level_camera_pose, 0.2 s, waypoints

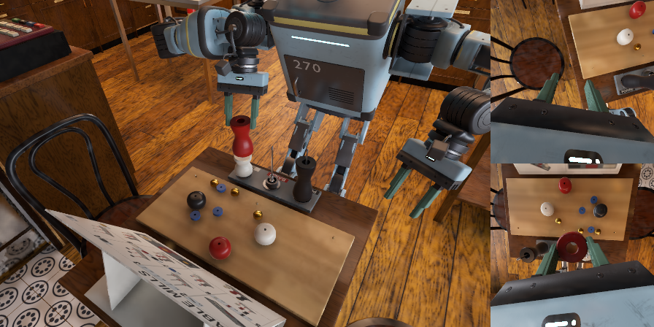R -31 414 617, -10 94 -33, -95 0 30, 52. L 300 484 406, -41 88 -25, -53 0 85, 50. Base. Camera 1430, -3 66 75, 100 5 0
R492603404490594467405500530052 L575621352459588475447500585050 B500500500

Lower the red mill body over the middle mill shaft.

R504600407490594468405501530042
